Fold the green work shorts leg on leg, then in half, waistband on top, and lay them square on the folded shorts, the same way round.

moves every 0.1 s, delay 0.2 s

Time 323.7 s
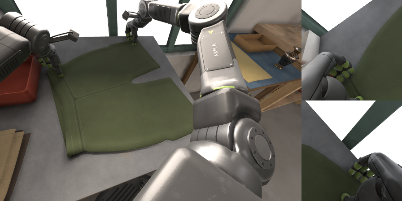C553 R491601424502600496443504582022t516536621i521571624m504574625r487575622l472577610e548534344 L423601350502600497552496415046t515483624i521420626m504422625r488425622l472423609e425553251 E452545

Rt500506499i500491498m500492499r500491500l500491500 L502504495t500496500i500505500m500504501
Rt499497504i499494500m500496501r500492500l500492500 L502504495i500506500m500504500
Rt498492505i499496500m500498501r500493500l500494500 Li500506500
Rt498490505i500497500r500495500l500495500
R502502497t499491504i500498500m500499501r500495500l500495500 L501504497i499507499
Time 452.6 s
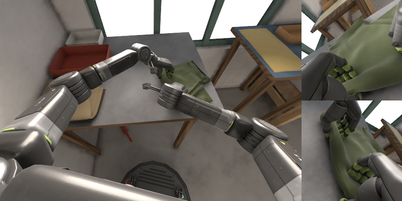C557 R526630339505599510547489588045t515515624i521576625m504575625r488576621l472579609e583598278 L519630375510599504407511465033t515477624i521430625m504428625r487427622l472424610e433582316 E512552

R502500501t500505500i500495500m500495500r500495500l500495500 L503500500t501479495i500510497m500504499r500507500
R502500501t500505500i500495500r500496500l500496500 Lt503467488i499517495m500508498l501506500
R501500501t500505500i500495500m500496500r500495500l500495500 L502500500t504465484i499519494m500509497r500503500
R501500501t500505500i500495500m500496500r500496500l500496500 L502500500t504472486i499517494m500509497r500503500l500503500
R501500501t500505500i500494500m500496501r500495500l500495500 Lt503478489i500517494m500507498r500504500l500504500
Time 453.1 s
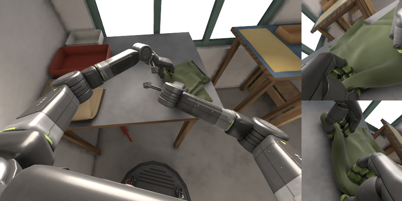C557 R527630340505599510547489588032t515522625i521570626m504568625r488569621l472571609e583597278 L520630376510599504407511465007t516458619i521438623m504435624r487434622l472432610e434582316 E512552

R501500501t500505500i500494500m500496501r500496500l500496500 L502500501t503478489i500518494m500508498r500504500
R501500501t500506500i500493500m500495500r500495500l500495500 L502500501t503477488r500504500l500504500
R501501501t500506499i500493499m500495499r500496500l500496500 L502500501t503476487i499520493m500509497r500504500
R502501500t500506499i500492499m500494499r500495500l500495500 L502500501i499520492r500504499l500503500
R502501500t500506500m500495500r500496500l500496500 L502500501t503475486i498521492m500509497
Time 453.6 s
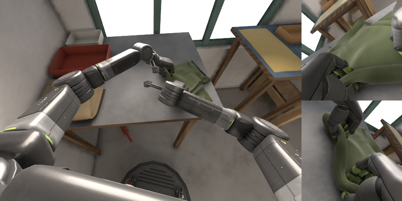C557 R527630341505599510547489588022t515527625i521565626m504564626r488563622l472565609e583597279 L521630376510599504407511465003t517456620i521438624m504438624r487437622l472436610e435581316 E512552

R501501500i499497499m500495500r500495500l500495500 L503500500t503474486i498521492r500504499l500502500
R501501501t500505500m500494500r500495500l500495500 L503500500m501509497
R501501501t500507499m500493499r500495500l500495500 L502500501t504473486i500522492m501509497l500502499
Rt500507499m500496499r500495500l500494500 Li500522491r501503500
Rt500507499m500499499r500495500l500494500 Lt503472485m501510496r501503500l500502500
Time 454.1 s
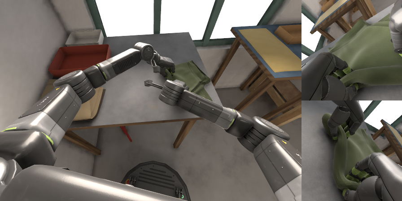C557 R528630342505599510547489588012t515533625i521561626m504558626r488556622l472557609e583597279 L522630376510599504407511465003t517457620i520439625m504439624r487441622l472440610e436581317 E512552

Rt501510497i500495499m500496498r500498499l500499500 Lt503471484i499523490r501504499l500502500
Rt503525489i500487495m500491496r500498499 Lm500510496r500504499
Rt505538480i499479491m501487494 L501501499i494522491
Rt506539477i499478490m501486493
Rt506538479m501487494 Lm500511495
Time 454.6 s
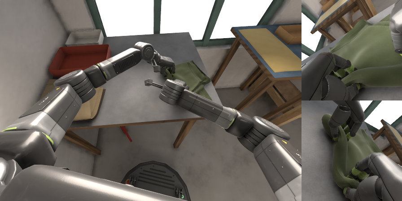C557 R528630343505599510547489588006t515537624i521560625m504557626r488553622l472553609e583597279 L522630377510599504407511465002t520458621i530441625m505440624r488442622l472442609e437581317 E512552

Rt506537479 Lt502470483i495524490r500503499l500501500
R500501498 Lm501511496
Ri500478491m502486494r500497499l500499500
Ll500501500
Li497525489r501503500
Rt505537478 Lt503469482
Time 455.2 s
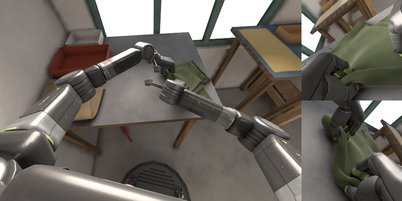C557 R528630343505599510547489588003t515540623i520559625m504556626r487554623l472554609e583597279 L522630376510599504407511465002t518457621i523439626m503441625r487443622l472443609e437581317 E512552

Ri499478490
R500499498500500500500r501497499 L499500500500499500500r500503499
R500496498502500500500 L499496500501499499500e495497501
R500492499505499501500t503538478i494479491m498485493r501492497 L498492501502499497500
R500489499507499501500 L497488501502499496500
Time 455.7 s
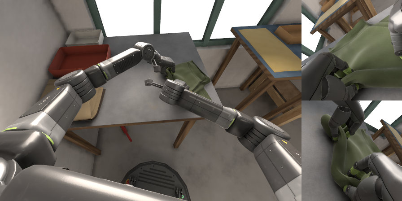C557 R528629343505599511547488587003t518539624i527558625m507557626r487554623l472553609e583597279 L522629376511599504407511465002t517457621i521439626m503441625r487444623l472444609e436581317 E512552

R500486499508499502500l500499500 L497485501502498495500m501511495l500501500
R501484498509499502500t501539478m502485493r501494497 L497483500503498495500
R502483499510499501500r501494497 L497482501503498495500
R502482499511500501500l500499500e509495498 L497481501503499494500
R502481500511500501500 L497481501503499494500
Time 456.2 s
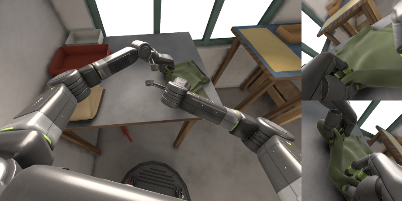C557 R529624343503597523546478586002t521539624i530558625m505555626r487550621l472552609e587596277 L521624377517598508409519464001t517457621i520438626m503442625r487445623l472445609e430580316 E512552

R502481500512500502500 L497480500504499494500
R502482500511501502500r501497499 L496480500504498494500
R502482500511501502500 L497480500504498494500
R502481500511502501500 L497481501503499494500
R503482500511502501500 L497482501503499494500
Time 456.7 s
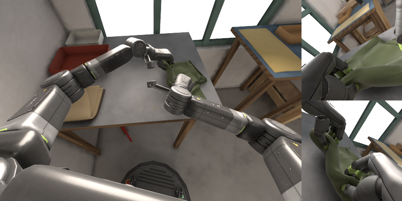C557 R529616344501592539548465581002t522539624i531558625m508555627r487548620l472551609e589595276 L520616378526596513412529463001t517456621i520438626m503442625r487445622l472445609e426580315 E512552

R502484500509502502500 L497484500503499495500
R502486500508502502500 L497485499503499495500
R501487500507502501500 L499486499502499496500
R502489500507502501500t500539477e501497502 L499488500502499496500
R501491500505501501500 L499491500
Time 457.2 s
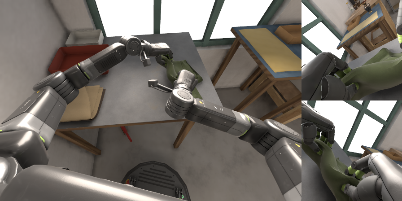C557 R530608345501585553551454573002t522539624i531558625m508555627r488547621l472551609e591595275 L519608379534592519415539464001t517456621i520438626m503442625r487445622l472445609e422580313 E512552

hold
R500498499501500500500 L500497499i500527489
hold
hold
Lt503469483r500502499
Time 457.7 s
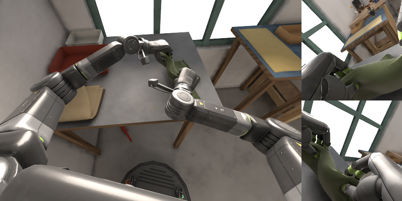C557 R531605346501581559552449569002t521540624i531558626m508556627r488547621l472551609e591594276 L519605379537591521417542464001t517456621i519438626m503442625r487445622l472445609e420580313 E512552

hold
Ll500501500
Lt503469482m502511495
Lr501502500
hold
Li503528488
hold
Lr500502499
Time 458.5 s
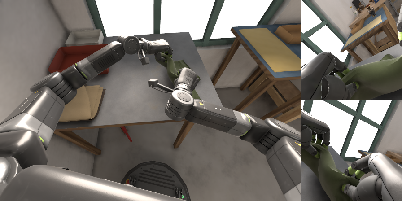C557 R531605346501581559553449568002t521540624i531557625m508556627r488547621l472551609e591594276 L519605379537591521417542464000t518455622i517438626m504442625r488447622l472446609e420580313 E512552

Lt501469481l500501500
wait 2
R500495499502501501500 L500495499501500499500
R500491500503501501500 L499490499
R500487501504501502500 L498487500501499499500
R500485501504500502500 L498485500501499499500
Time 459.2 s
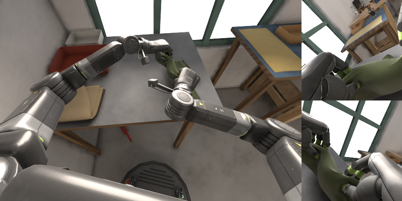C557 R531604346501580561553448567002t521540624i531557625m508556627r488547621l472551609e591594276 L518603379538590521417543464000t520455622i522438627m504442625r487447622l472447609e420580313 E512552

R500485501504500503500 L498485500501498499500e496492501
R500484501504500503500 L497483500501498499500e495492501
R499483502505501503500 L496482500502498498500e494493501
R498482502505501503500 L495481500502498498500
R498481503505500503500 L494480501502497498500
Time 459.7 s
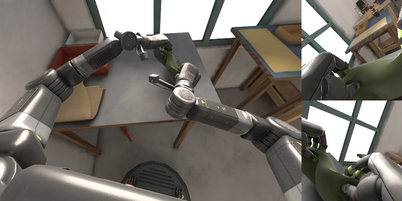C557 R531597347498576565556447564002t521539624i531557625m508556627r488547621l472551609e591594277 L517597380539589523419545462000t520455622i522438627m504442625r487447622l472447609e419578313 E512552

R498480503505500503500e499493505 L493480501501496498500
R498480504505500503500 L493480501502496498500
R498480504505500503500 L493479501502496498500
R498480504505500503500 L492479501502496498500
R497480504505500503500 L491479501502495498500
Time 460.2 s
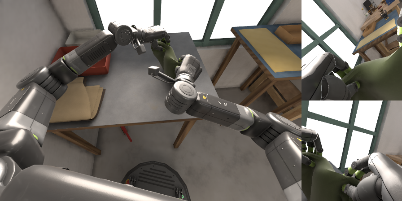C557 R529587350495570571559444559002t521540624i531557625m508556627r488547621l472551609e590591279 L514587381540587529423549459000t520455622i522438627m504442625r487447622l472447609e414574313 E512552

R496480505505499503500 L490480501502495499500
R495481505504498503500 L489481500502495499500
R495482505504498503500e499492506 L488481501501494498500
R494482505504498502500 L487481500501494498500
R494483505504497502500 L486482500502494498500
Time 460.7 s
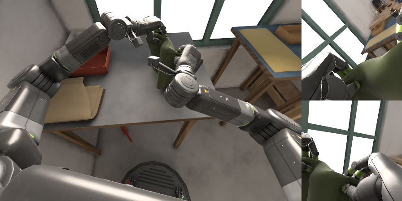C557 R527579352490565576560443556002t521540624i530557625m508556627r488547621l472551609e588589281 L509579382540585534428552455000t520455622i522438627m504442625r487447622l472447609e411572312 E512552

R493483505503497502500 L485483500502493499500
R493484505503496503500 L485484500502493499500
R492485505503496502500 L486484500502493499500
R493487505502496502500 L486486500501493499500
R493487505502496502500 L487487499501494499500
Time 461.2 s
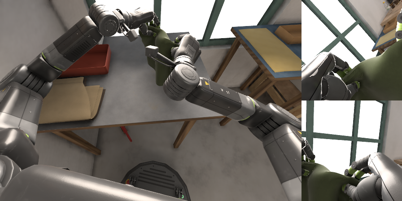C557 R523572356484560578560443556002t521540624i530557625m508556627r488547621l472551609e587586284 L502571383538583540435555448000t520455622i522438627m504442625r487447622l472447609e407570310 E512552

R493488505502497502500 L487488499501494499500
R494489504502497502500 L488489499502494499500
R494491503501497501500e499494504 L490491498501495499500
R495492503501497501500e500494503 L491492499501496500500
L494494499501497500500
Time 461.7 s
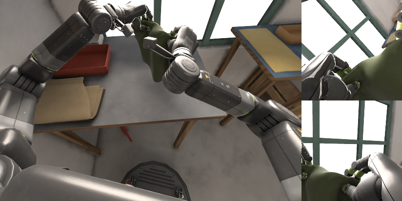C557 R519566359478557579558443558002t521540624i530557625m508556627r488547621l472551609e585584286 L495566384535582546442557442001t520455622i522438627m504442625r487447622l472447609e403569308 E512552

hold
hold
hold
R501498499
hold
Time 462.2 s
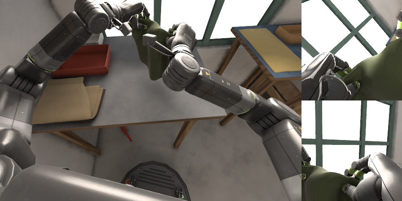C557 R518565360476557579557442559002t521540624i530557625m508556627r488547621l472551609e585583286 L493565384534581548443558441001t520455622i522438627m504442625r487447622l472447609e402569307 E512552

L501498498
L502498498
R501498499
hold
hold
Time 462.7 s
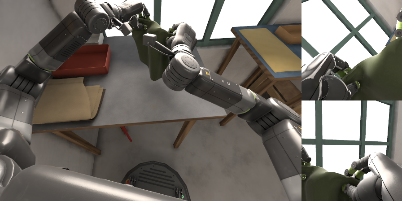C557 R518565360476557579557442559002t521540624i530557625m508556627r488547621l472551609e585583286 L493565384534581547443558441001t520455622i522438627m504442625r487447622l472447609e402569308 E512552

R501498498
hold
hold
hold
hold
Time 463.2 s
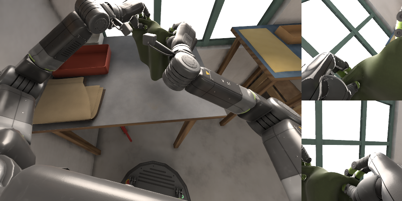C557 R518565360476557579557442559002t521540624i530557625m508556627r488547621l472551609e585583286 L493565384534581547443558441001t520455622i522438627m504442625r487447622l472447609e402569308 E512552

hold
hold
hold
hold
hold
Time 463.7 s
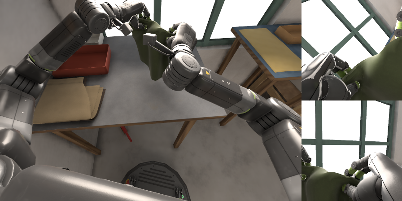C557 R518565360476557579557442559002t521540624i530557625m508556627r488547621l472551609e585583286 L493565384534581547443558441000t520455622i522438627m504442625r487447622l472447609e402569308 E512552

hold
hold
hold
hold
hold
hold
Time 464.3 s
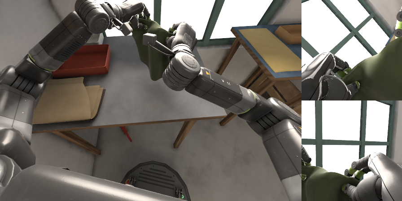C557 R518565360476557579557442559002t521540624i530557625m508556627r488547621l472551609e585583286 L493565384533581547443558441001t520455622i522438627m504442625r487447622l472447609e402569308 E512552

hold
hold
hold
hold
hold
hold
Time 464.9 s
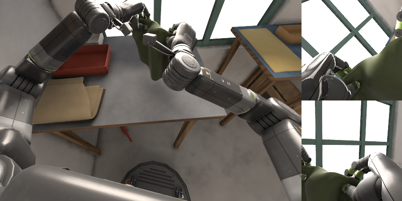C557 R518565360476557579557442559002t521540624i530557625m508556627r488547621l472551609e585583286 L493565384534581547443558441001t520455622i522438627m504442625r487447622l472447609e402569308 E512552

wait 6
B500500502
B500498509
B499495520
B499491533
B499488545
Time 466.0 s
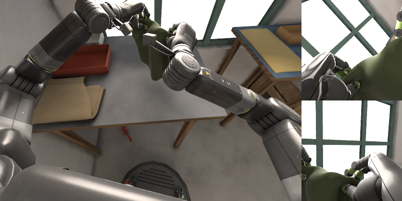C557 R518565360476557579557442559002t521540624i530557625m508556627r488547621l472551609e585583286 L493565384534581547443558441001t520455622i522438627m504442625r487447622l472447609e402569308 E512552

B499485555
B499483564
B499481571
B499479577
B499478580
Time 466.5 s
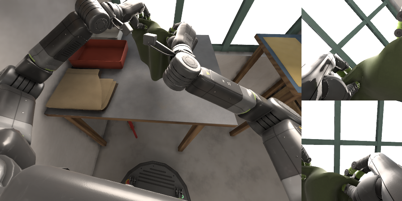C557 R518565360476557579557442559002t521540624i530557625m508556627r488547621l472551609e586583286 L493565384533581547443558441001t520455622i522438627m504442625r487447622l472447609e402569308 E512552

B499478582
B499479581
B499479579
B499480575
B499482567
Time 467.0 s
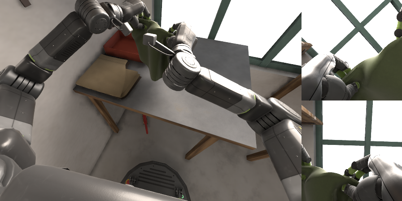C557 R518565360476557579557442559002t521539624i530557625m508556627r488547621l472551609e584583289 L493565384534581547443558441001t519455622i522438627m504442625r487447622l472447609e400569305 E512552

B499484560
Lm501512494 B499487550
B499490540
B499493528
B500496515
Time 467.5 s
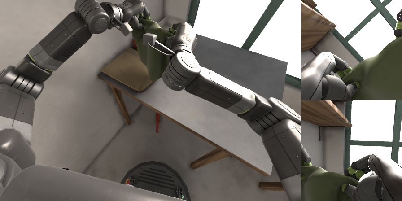C557 R518565360476557579557442559002t521539624i530557625m508556627r488547621l472551609e585583287 L493565384534581547443558441001t519455622i522438627m504442625r487447622l472447609e402569308 E512552

hold
hold
hold
hold
L501497498500500500500
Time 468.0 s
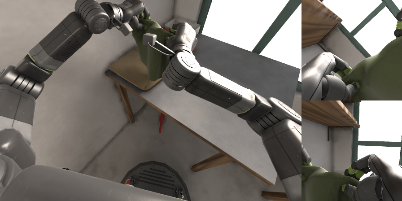C557 R518565360476557579557442559002t521539624i530557625m508556627r488547621l472551609e585583286 L493565384534581547443558441001t519455622i522438627m505442625r487447622l472447609e402569308 E512552

L501498498
hold
hold
hold
hold
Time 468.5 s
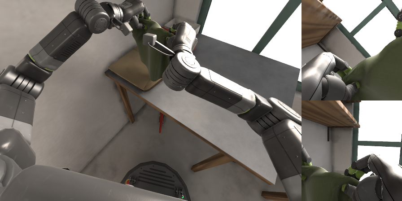C557 R518565360476557579557442559002t521539624i530557625m508556627r488547621l472551609e585583286 L493565384534582547443557441001t519455622i522438627m505442625r487447622l472447609e402569308 E512552

hold
hold
hold
hold
hold
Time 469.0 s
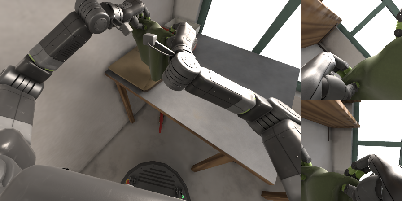C557 R518565360476557579557442559002t521539624i530557625m508556627r488547621l472551609e585583286 L493565384534582547443557441001t519455622i522438627m505442625r487447622l472447609e402569308 E512552

hold
hold
hold
hold
hold
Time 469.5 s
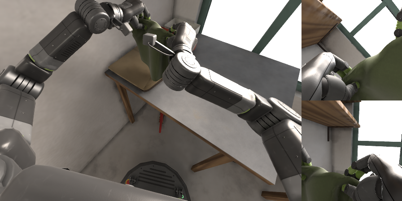C557 R518565360476557579557442559002t521539624i530557625m508556627r488547621l472551609e585583286 L493565384534582547443557441001t519455622i522438627m505442625r487447622l472447609e402569308 E512552

hold
hold
hold
hold
hold
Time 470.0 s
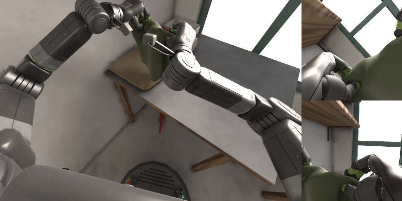C557 R518565360476557579557442559002t521539624i530557625m508556627r488547621l472551609e585583286 L493565384534582547443557441001t519455622i522438627m505442625r487447622l472447609e402569308 E512552

hold
L501498500
R500499504 L500498504
R500499510500499500500 L499498509500499500500
R499499516 L498498514
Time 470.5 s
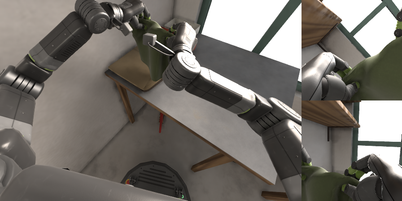C557 R518565360476557579557442559002t521539624i530557625m508556627r488547621l472551609e585583286 L493565384534582547443557441001t519455622i522438627m505442625r487447622l472447609e402569308 E512552

R499499519500498500500 L497498517500498500500
R499499522 L497498520
R499499523501498501500e497494504 L497499521501498500500
R498499525500498501500 L497499524501498500500
R498499527500498500500 L496499525501498500500
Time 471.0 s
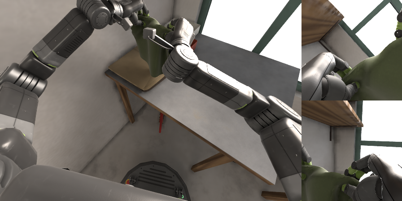C557 R517565369475557578556442560002t521539624i530557625m508556627r488547621l472551609e583581288 L492565392532582548444557440001t519455622i522438627m505442625r487447622l472447609e406568310 E512552

R498499528500497500500 L496498526500498500500
R499499528 L496499526500497500500
R498499528501498500500e491491507 L496498526
R498499528501498500500 L496499525501498500500
R498499526500497500500 L496499524501498500500
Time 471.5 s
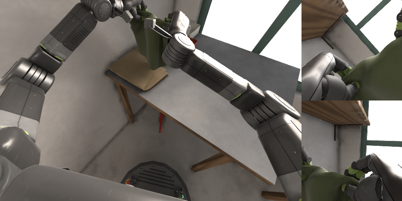C557 R516565383472557577554443562002t521539624i530557625m508556627r488547621l472551609e579578291 L489565406531582549447557438001t519455622i522438627m505442625r487447622l472447609e412566314 E512552

R498499525 L497498523501497500500
R499498522500498501500 L497498521
R498499520 L497499518500498500500
R500499517501499500500 L497498515
R499498514501499500500 L499498512
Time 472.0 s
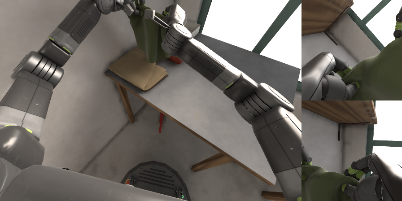C557 R514566396469557576551443564002t521539624i530557625m508556627r488547621l472551609e574574293 L487566418529582550448557436001t519455622i522438627m505442625r487447622l472447609e419564317 E512552

R501498507 L499498507501499500500
R500498502
Re501496501
hold
hold
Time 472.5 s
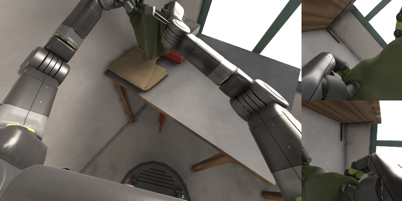C557 R514566401468557576551443564002t521539624i530557625m508556627r488547621l472551609e571573294 L486566422529582550449557436001t519455622i522438627m505442625r487447622l472447609e422563318 E512552

R501498498
hold
hold
hold
hold
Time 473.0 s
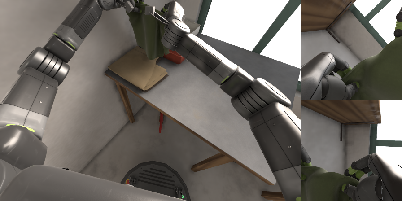C557 R514566401468557576551443564002t521539624i530557625m508556627r488547621l472551609e572572295 L486566422528581550449557436001t519455622i522438627m505442625r487447622l472447609e422563318 E512552

hold
hold
hold
hold
hold
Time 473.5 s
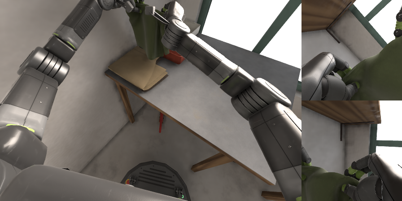C557 R514566401468557576551443564002t521539624i530557625m508556627r488547621l472551609e572572295 L486566422528581550449557436001t519455622i522438627m505442625r487447622l472447609e422563318 E512552

hold
hold
hold
hold
hold
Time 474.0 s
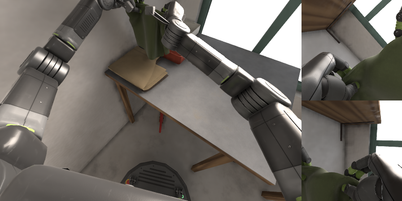C557 R514566401468557576551443564002t521539624i530557625m508556627r488547621l472551609e572572295 L486566422528581550449557436001t519455622i522438627m505442625r487447622l472447609e422563318 E512552

hold
hold
R502500499500500499500 L502500499
R503503500500501497500 L504502500501500499500
R505505501500502496500 L505505501502500498500
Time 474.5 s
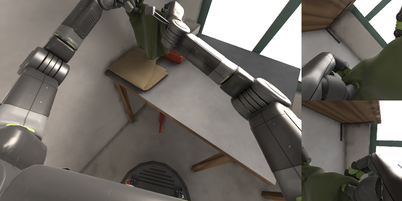C557 R514566401468557576551443564002t521539624i530557625m508556627r488547621l472551609e572572295 L486566422528581550449558436001t519455622i522438627m505442625r487447622l472447609e422563318 E512552

R506506502500502496500 L506506502503500498500
R507507502501503495500 L506508502503500498500
R507508502501503494500 L507508502503500498500
R507508502501503494500 L506508502503499497500
R507508502500503495500 L506507503503499497500
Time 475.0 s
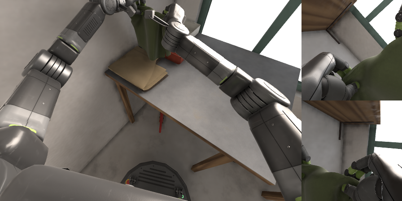C557 R516569402474559577549439563002t521539624i530557625m508556627r488547621l472551609e572572295 L488569424530579553451561438001t519455622i522438627m505442625r487447622l472447609e424565318 E512552

R507508502500504495500 L506508502503500498500
R506507501501503495500 L506507502503500498500
R506506501501503496500 L505506501503500498500
R505504501500502497500 L505504501
R503502500
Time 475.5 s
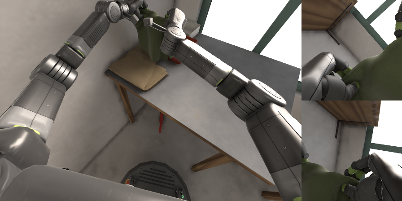C557 R519573404484560578546435560002t521540624i530557625m508556627r488547621l472551609e570573295 L491574426533576556453565440001t519455622i522438627m505442625r487447622l472447609e426569318 E512552

L502499499501500500500
hold
hold
hold
hold
